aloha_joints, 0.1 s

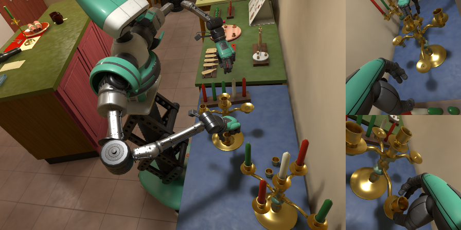R joints 42 72 -53 114 88 -51 -26, 427 -213 204, 1 1 -100, 53 85 1, 37, tips 15 21 124, 24 72 125, 6 72 125, -10 40 65, -21 39 59. L joints 103 74 -108 124 96 -46 -14, 398 166 274, 0 1 -100, -50 87 1, 42, tips 16 -18 124, 23 -75 125, 6 -75 125, -10 -40 66, -21 -39 60. Torso joints 342. Base. Camera 503 -861 1022, -29 65 -70, 96 20 -22
[1.790, 1.285, -1.878, 2.169, 1.680, -0.808, -0.240, 0.44, 0.016, -0.018, 0.124, 0.023, -0.075, 0.125, 0.006, -0.075, 0.125, -0.010, -0.040, 0.066, -0.021, -0.039, 0.060, 0.739, 1.251, -0.919, 1.992, 1.542, -0.886, -0.448, 0.38, 0.015, 0.021, 0.124, 0.024, 0.072, 0.125, 0.006, 0.072, 0.125, -0.010, 0.040, 0.065, -0.021, 0.039, 0.059, 0.342, 0.000, 0.000, 0.000]

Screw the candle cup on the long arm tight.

[1.790, 1.286, -1.878, 2.168, 1.682, -0.808, -0.243, 0.44, 0.016, -0.018, 0.124, 0.023, -0.076, 0.125, 0.006, -0.075, 0.126, -0.010, -0.041, 0.065, -0.021, -0.039, 0.060, 0.808, 1.103, -0.902, 1.780, 1.790, -1.185, -1.040, 0.38, 0.015, 0.021, 0.124, 0.024, 0.073, 0.125, 0.006, 0.071, 0.125, -0.010, 0.040, 0.066, -0.021, 0.039, 0.060, 0.342, 0.000, 0.000, 0.000]
